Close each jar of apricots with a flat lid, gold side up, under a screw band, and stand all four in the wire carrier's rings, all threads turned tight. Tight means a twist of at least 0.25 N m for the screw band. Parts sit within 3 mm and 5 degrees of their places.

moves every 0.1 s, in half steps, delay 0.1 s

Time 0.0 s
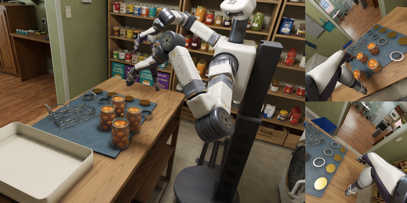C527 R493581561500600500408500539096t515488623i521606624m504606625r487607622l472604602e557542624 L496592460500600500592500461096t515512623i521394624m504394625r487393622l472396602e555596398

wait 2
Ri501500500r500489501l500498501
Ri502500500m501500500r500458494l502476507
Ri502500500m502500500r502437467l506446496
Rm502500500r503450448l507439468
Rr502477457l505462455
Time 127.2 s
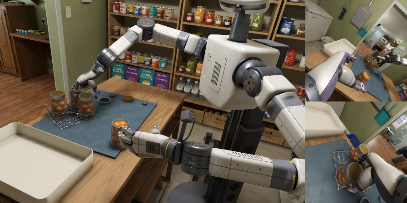C527 R424627495500600502400500494081t515499625i524594626m506594625r490541565l478540558e492551562 L495603396478526594597500523096t515509624i521398625m504398626r487397622l473401605e611592342

Rr500499501
hold
R498502501
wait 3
R502480501t500502500m500499500
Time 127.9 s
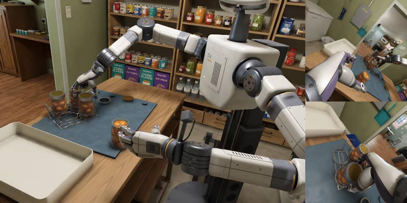C527 R424627495500600502400500494081t515499625i524594626m506594625r490540566l479540559e492551562 L495603396478526594597500523096t515509624i521398625m504398626r487397622l473401605e611592342

R508460507t500508501i500497500m500496500r500500498l500500499
R525452528t500502500i500499500m500498500r501500500l500499500
R546462554t500499500m500501500r500500501
R559484572498500499500r500500501l500500501
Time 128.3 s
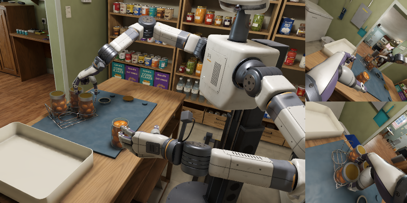C527 R426621497500600502400500493074t515503625i524593626m506592625r490540565l479539559e494548566 L495604396478526594597500523096t515509624i521398625m504398626r487397622l473401605e611592342

R566508579
R566526579498500499500e555514581
R565532576e558518576
R565536574e561526573
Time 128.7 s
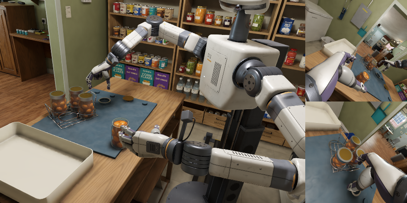C527 R441621515499600501400499494078t515501625i524593626m506594625r490540566l478539560e508550587 L495603396478526594597500523096t515509624i521398625m504398626r487397622l473401605e611592342

R567538575e568540573
R565536576500500500500e577548571
R564538578
R565540576
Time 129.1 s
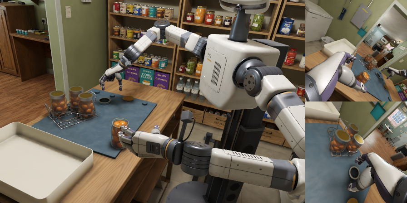C527 R453628528499600501400499494078t515500625i524593626m506594625r490540566l478539560e519556599 L495604396478526594597500523096t515509624i521398625m504398626r487397622l473401605e611592342

R563540574498500499500
R560542571
R555546565
R540544548
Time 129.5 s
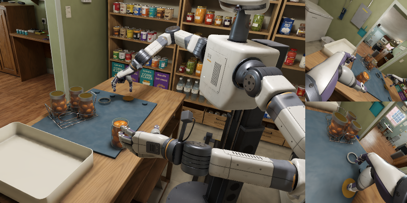C527 R468638546499600500400499494078t515500625i524593626m506594625r490540566l478539560e543566612 L495603396478526594597500523096t515509624i521398625m504398626r487397622l473401605e611592342

R526540531
R510524514
R503508503500502500500
hold
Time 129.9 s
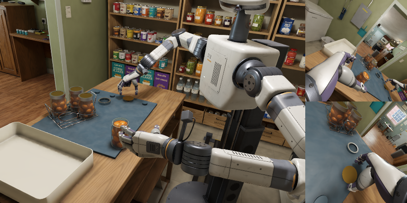C527 R473644551499600500400499494078t515500625i524593626m506594625r490540566l478539560e548568613 L495603396478526594597500523096t515509624i521398625m504398626r487397622l473401605e611592342

hold
R500500500
hold
hold
R500516500
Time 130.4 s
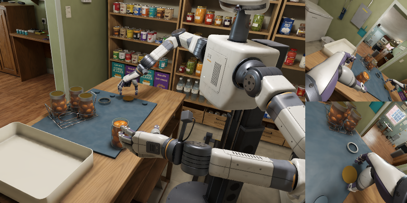C527 R472644551499600500400499494078t515500625i524593626m506594625r490540566l478539560e548568613 L495603396478526594597500523096t515509624i521398625m504398626r487397622l473401605e611592342

R500532500
R500540500
R500536500501500502500
R500522500
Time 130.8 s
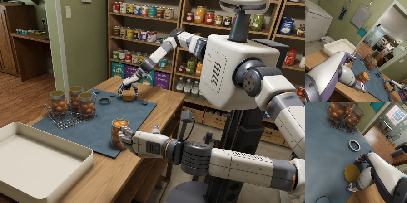C527 R472651551498600500400498494078t515500625i524593626m506594625r490540566l478539560e544567612 L495603396478526594597500523096t515509624i521398625m504398626r487397622l473401605e611592342

R500508500
hold
Rt500504500i500497500m500495500
Rt500508500
Ri500497500m500495500
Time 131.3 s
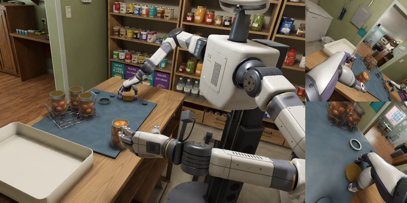C527 R472652551498600500400498494077t515501625i524593626m506593625r490540566l478539560e544567612 L495603396478526594597500523096t515509624i521398625m504398626r487397622l473401605e611592342

Rt500502500i500497500m500495500
Rt500502500i500496500
Rm500497500
Rt500498500i500501500m500499500
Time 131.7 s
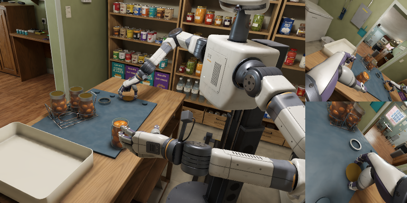C527 R472652551498600500400498494066t515507625i524588626m506587625r490540566l478539560e544567612 L495603396478526594597500523096t515509624i521398625m504398626r487397622l473401605e611592342

Rt500499500r500500499l501500499
Ri500501500
Rm500499500r500500498
Rl500500499
hold
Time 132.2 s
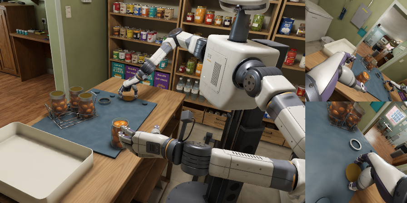C527 R472652551498600500400498494067t515506625i524589626m506586626r490540565l479539559e544567612 L495603396478526594597500523096t515509624i521398625m504398626r487397622l473401605e611592342

hold
Rt500501500i500499500
R501496498r500501499l500500499
R500480492
R500460481500498500500
R499446454
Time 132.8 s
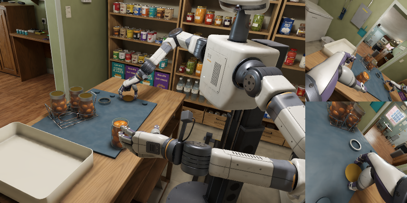C527 R472651551498600500400498494066t515506625i524588626m506586626r490541563l479539557e544567612 L495603396478526594597500523096t515509624i521398625m504398626r487397622l473401605e611592342

R501444427
R502450404500498500500
R500458396
R502466392501498498500
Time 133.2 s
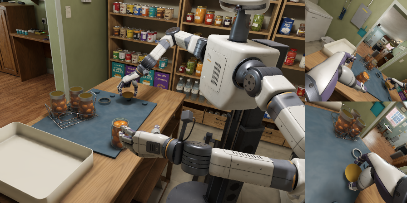C527 R473640537497600500400497493066t515506625i524588626m506586626r490541563l479539557e536565609 L495603396478526594597500523096t515509624i521398625m504398626r487397622l473401605e611592342

R502470390
R502472390498496499500
R501472387
R500474389500498500500
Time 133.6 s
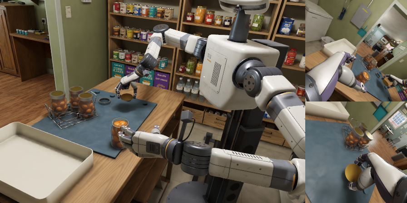C527 R473633514498600500400498492066t515506625i524588626m506586626r490541563l479539557e514561596 L495603396478526594597500523096t515509624i521398625m504398626r487397622l473401605e611592342

R502472390500498500500
R502472392500498500500
R502472392500498500500e440478394
R500472389500498500500
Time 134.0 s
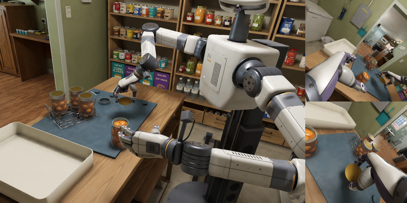C527 R473627492498600500401498490066t515506625i524588626m506586626r490541563l479539557e497558575 L495603396478526594597500523096t515509624i521398625m504398626r487397622l473401605e611592342

R500472389500498500500
R502474390500498500500
R502474392
R501472394498498501500
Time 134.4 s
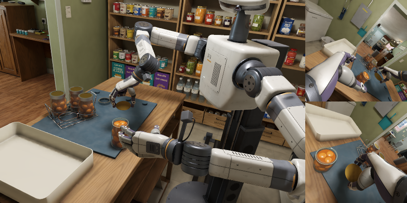C527 R473622468498600500401498489066t515506625i524588626m506586626r490541563l479539557e488555552 L495603396478526594597500523096t515509624i521398625m504398626r487397622l473401605e611592342

R501474400498496501500
R502478417
R502484440
R502492467500500500500
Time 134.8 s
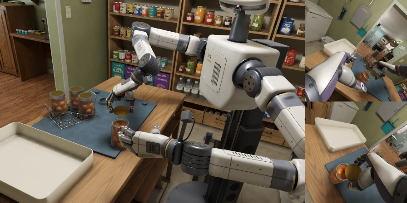C527 R474616448498600500401498487066t515506625i524588626m506586626r490541563l479539557e486553532 L495603396478526594597500523096t515509624i521398625m504398626r487397622l473401605e611592342

hold
hold
hold
hold
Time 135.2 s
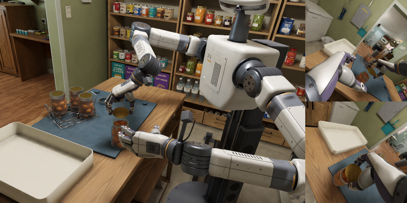C527 R474615443498600500401498487066t515506625i524588626m506586626r490541563l479539557e486552528 L495603396478526594597500523096t515509624i521398625m504398626r487397622l473401605e611592342

hold
hold
R498518501496500499500
R497536503492500498500
R499540504
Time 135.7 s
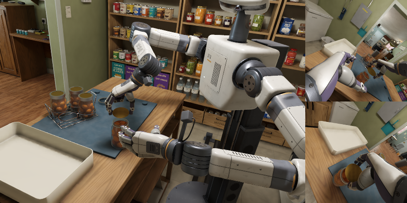C527 R474617443498600499401498487066t515506625i524588626m506586626r490541563l479539557e486553529 L495603396478526594597500523096t515509624i521398625m504398626r487397622l473401605e611592342

R499530502496500499500
R500526500
R500524500
R500516500
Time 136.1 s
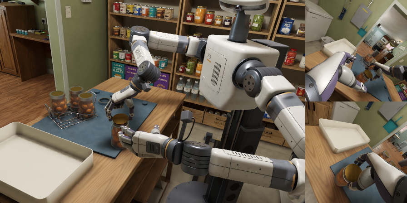C527 R474624444499600496401499487066t515506625i524588626m506586626r490541563l479539557e485558530 L495603396478526594597500523096t515509624i521398625m504398626r487397622l473401605e611592342

hold
Rt500499500i500502500m500501500
Rt500496500i500504500m500505500r500500502l500500502
Rt500494500i500505500m500507500
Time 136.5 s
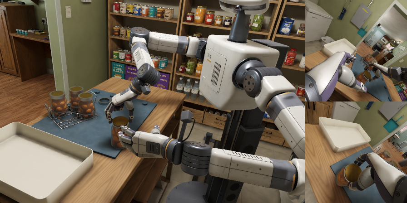C527 R474626444499600496401499487066t515506625i524588626m506586626r490541563l479539557e485559530 L495603396478526594597500523096t515509624i521398625m504398626r487397622l473401605e611592342

Ri500504500m500506500r500500502
Rl501500501
Rr500499501
hold
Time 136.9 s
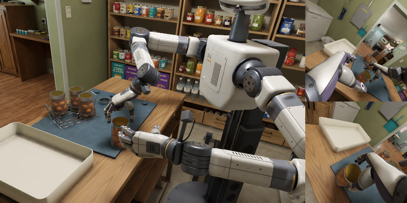C527 R474626444499600496401499487079t515500625i524593626m506593626r490540566l479539559e485559530 L495603396478526594597500523096t515509624i521398625m504398626r487397622l473401605e611592342

hold
R495480509t500496500i500504500m500505500
R491460522
R480458552
R471468583502500501500
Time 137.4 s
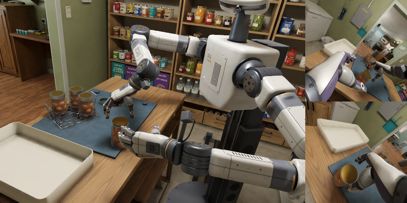C527 R472621447499600496401499487086t515496625i524597626m506598626r490540566l479539559e485557532 L495603396478526594597500523096t515509624i521398625m504398626r487397622l473401605e611592342

R463484602
R459494607
R459502607
R459506609502502501500
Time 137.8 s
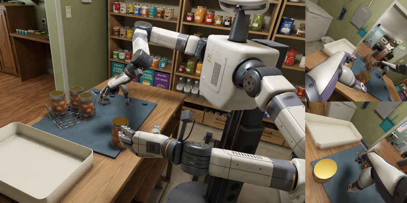C527 R464618468499600496401498487087t515496625i524598626m506598626r490540566l479539559e488554552 L495603396478526594597500523096t515509624i521398625m504398626r487397622l473401605e611592342

R461508607e540498594
R461508607502500501500e547502594
R459506607e550510589
R459508607e553512581
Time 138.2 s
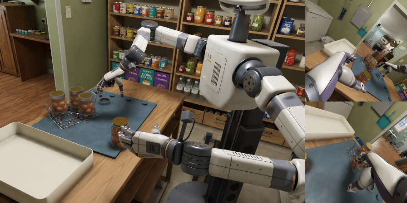C527 R455619493499600497401498487087t515496625i524598626m506598626r490540566l479539559e499556578 L495603396478526594597500523096t515509624i521398625m504398626r487397622l473401605e611592342

R459508609502502501500
R461510607
R462514605
R460520605502500501500
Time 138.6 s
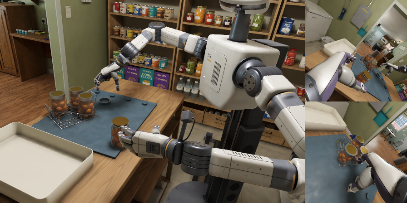C527 R448621513498600498401498488087t515496625i524598626m506598626r490540566l479539559e508557589 L495603396478526594597500523096t515509624i521398625m504398626r487397622l473401605e611592342

R461536601
R466552592
R473572573
R480584552502502501500e505518504
